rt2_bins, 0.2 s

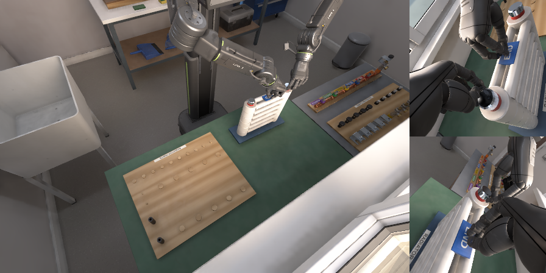R 506 -3 1017, 0 1 -100, 18 98 1, 0, tips 13 31 103, 20 41 105, 5 42 105, -8 35 51, -18 34 46. L 512 96 1030, 0 0 -100, -73 68 -1, 0, tips 15 -54 93, 22 -52 105, 4 -39 100, -9 -36 47, -18 -35 43. Base. Camera 885 -583 1642, -46 29 -84, 51 86 2

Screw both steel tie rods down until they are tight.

0 128 128 128 128 128 128 104 128 114 128 128 144 127 128 142 127 128 128 129 128 127 129 128 128 128 128 128 128 132 128 151 133 129 107 131 128 110 132 128 129 132 128 129 131 128 128 128
